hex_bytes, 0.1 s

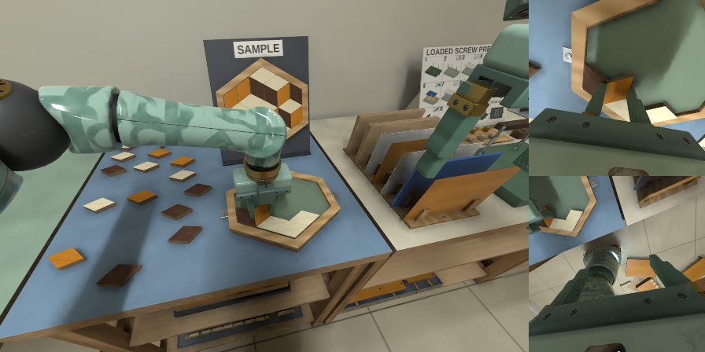R 239 141 174, 0 100 0, 100 0 7, 110. L -6 383 294, -2 100 0, 98 2 20, 37. Base. Camera 420, 0 68 73, 100 0 0

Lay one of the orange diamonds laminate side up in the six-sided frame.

8008008008008008000008008008008008008007FA800800800
